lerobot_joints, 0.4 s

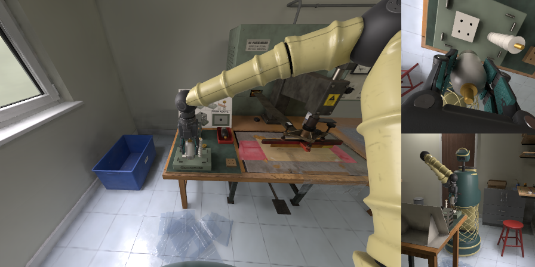R joints 133 15 56 109 -52 -63 71, 617 79 154, 0 -2 -100, 2 -100 2, 48. Torso joints 455. Head 3 34. Camera 138 5 571, 82 4 -57, 5 -100 0
{"j1.pos": 133.3, "j2.pos": 14.7, "j3.pos": 56.3, "j4.pos": 109.2, "j5.pos": -52.5, "j6.pos": -63.3, "j7.pos": 71.2, "grip.pos": 42, "t1.pos": 454.5, "pan.pos": 3.0, "tilt.pos": 34.4}

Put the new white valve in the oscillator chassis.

{"j1.pos": 129.4, "j2.pos": 11.6, "j3.pos": 56.4, "j4.pos": 100.7, "j5.pos": -52.5, "j6.pos": -64.7, "j7.pos": 67.6, "grip.pos": 34, "t1.pos": 454.0, "pan.pos": 3.0, "tilt.pos": 34.4}
